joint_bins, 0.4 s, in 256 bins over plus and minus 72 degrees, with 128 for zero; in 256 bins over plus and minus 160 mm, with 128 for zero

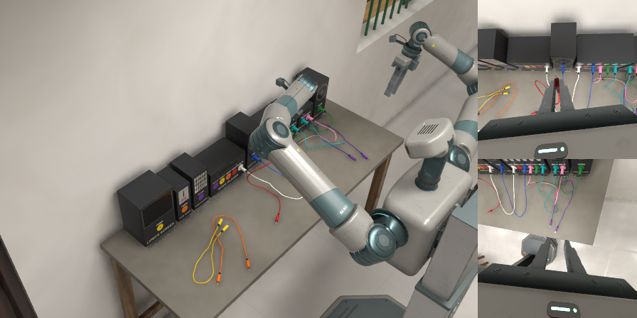R joints 128 81 -92 107 -63 108 -144, 441 -475 313, 10 25 -96, 0 -97 -25, 35. L joints 122 10 -106 92 -82 80 -92, 657 -14 267, 39 7 -92, 16 -99 -1, 11. Torso joints 627. Base. Camera -281 1228 1580, 48 -54 -69, -73 -68 2

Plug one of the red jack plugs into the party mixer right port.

128 128 128 128 128 128 128 69 112 112 123 112 121 119 127 0 129 128 128 128
